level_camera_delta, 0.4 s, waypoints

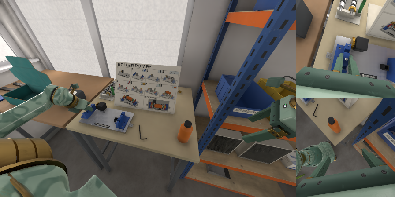R 337 290 208, -25 93 26, 70 -1 72, 98. L -353 442 450, 13 86 49, 97 -1 -24, 16. Base. Head 32 39. Camera 512, 0 63 78, 100 0 0

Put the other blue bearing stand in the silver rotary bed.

R500500500 L501510500500500500484
